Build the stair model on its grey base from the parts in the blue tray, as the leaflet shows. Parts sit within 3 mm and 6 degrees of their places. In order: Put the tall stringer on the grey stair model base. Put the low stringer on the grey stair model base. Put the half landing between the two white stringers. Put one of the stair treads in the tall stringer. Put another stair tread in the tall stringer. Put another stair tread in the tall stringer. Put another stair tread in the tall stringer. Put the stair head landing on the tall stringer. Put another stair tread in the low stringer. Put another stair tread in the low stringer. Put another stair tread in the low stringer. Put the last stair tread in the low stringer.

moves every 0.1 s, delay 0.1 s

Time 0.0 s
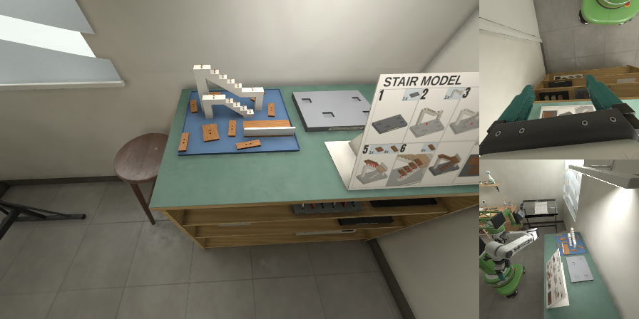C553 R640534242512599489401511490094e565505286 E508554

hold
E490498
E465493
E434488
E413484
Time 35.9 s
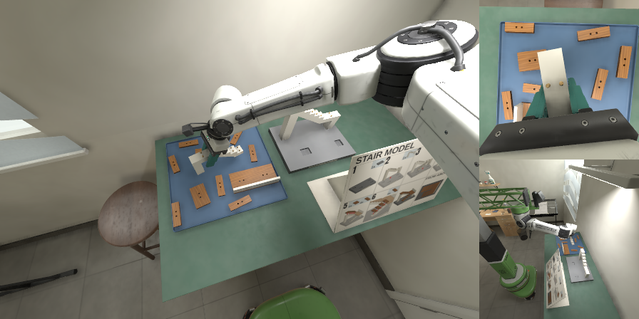C560 R474627322466591479446499584034e568537313 E483560

R546494495499469499500
R547498495499469499500
R548500495500470499500e518496496
R548501496500470500500e517495496
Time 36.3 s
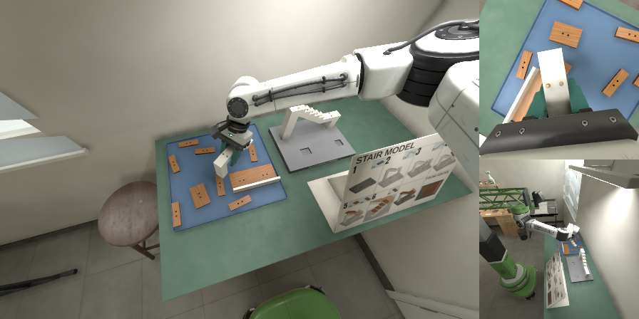C560 R495625320480591465413500549034e580535311 E483560

R548502497500470500500e515497496
R548503499499470499500e514496496
R548503500499470499500
R547502503500470499500
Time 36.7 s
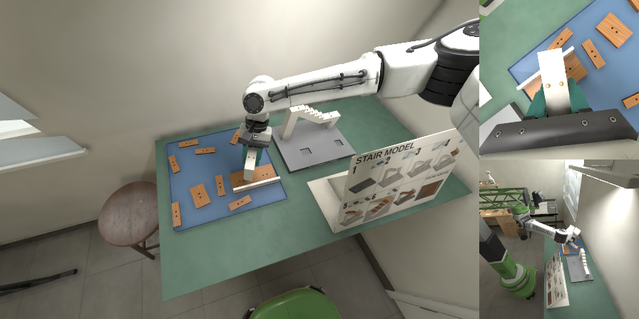C560 R515625319497591459400500507034e586533309 E483560

R547502505500470500500
R547502506500470499500e512491496
R547502508500470499500e511492496
R546502510500470499500e512493495
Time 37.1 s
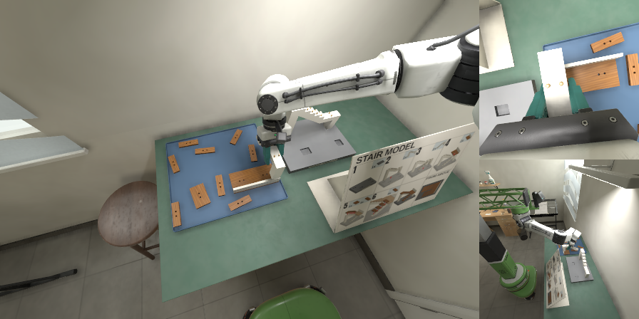C560 R532626322512591461405500470034e590531308 E483560

R545502512500470500500e514492494
R545503514500470500500e514491494
R544502516500470500500e513491494
R543502518500470500500e514491493
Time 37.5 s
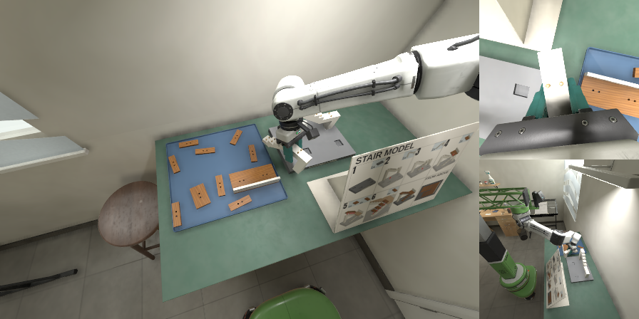C560 R551628327527591470427499432034e596529305 E483560

R542502520501470500500e513490494
R542503521501471499500
R541501522501471499500
R540501522500470500500
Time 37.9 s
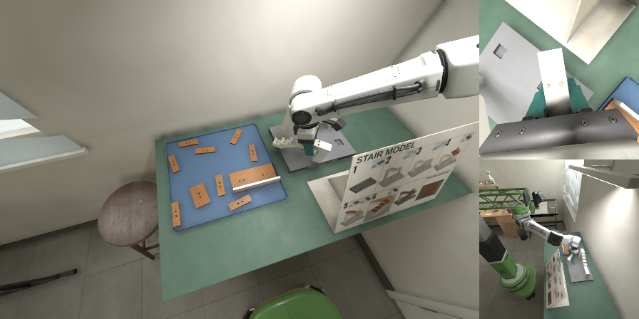C560 R569628336538591484462500408034e602525303 E483560

R539503522500470500500
R539503523500470500500e525508483
R539503523500471500500e530517478
R538505521501474500500e528518478
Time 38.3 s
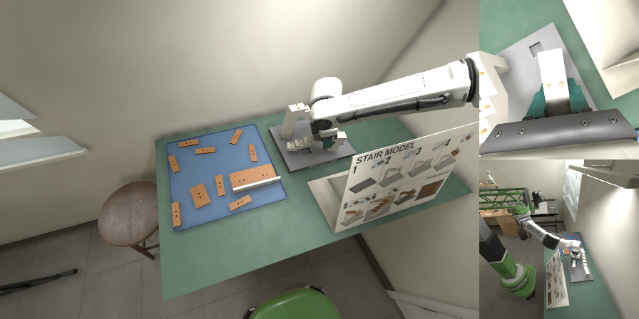C560 R588630346541591503509499400034e613527295 E483560

R533506519501479500500e524517478
R524508513501488500500e514515486
R515510508
R507507504
